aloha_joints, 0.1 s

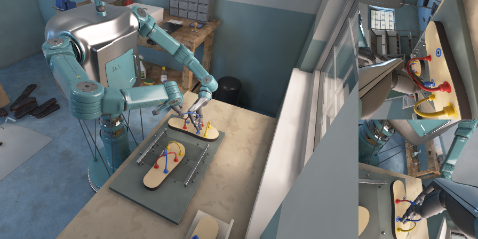R joints 96 34 -102 96 122 -45 -91, 474 -32 174, 33 26 -91, -61 79 0, 0, tips 16 37 124, 16 58 126, 6 45 63. L joints 55 25 -60 74 104 -53 -123, 543 21 79, 53 -48 -70, 61 79 -7, 0, tips 15 -41 125, 16 -53 126, 7 -45 63. Torso joints 296. Base. Camera 806 -745 817, -33 68 -65, 89 46 3
[0.956, 0.444, -1.042, 1.293, 1.811, -0.918, -2.153, 0.00, 0.015, -0.041, 0.125, 0.016, -0.053, 0.126, 0.007, -0.045, 0.063, 1.672, 0.587, -1.777, 1.674, 2.123, -0.789, -1.586, 0.00, 0.016, 0.037, 0.124, 0.016, 0.058, 0.126, 0.006, 0.045, 0.063, 0.296, 0.000, 0.000, 0.000]

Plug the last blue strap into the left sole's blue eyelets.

[0.951, 0.439, -1.040, 1.280, 1.812, -0.919, -2.165, 0.00, 0.016, -0.051, 0.122, 0.018, -0.042, 0.122, 0.007, -0.045, 0.063, 1.671, 0.587, -1.777, 1.672, 2.124, -0.790, -1.587, 0.00, 0.016, 0.045, 0.121, 0.017, 0.051, 0.123, 0.006, 0.045, 0.063, 0.296, 0.000, 0.000, 0.000]
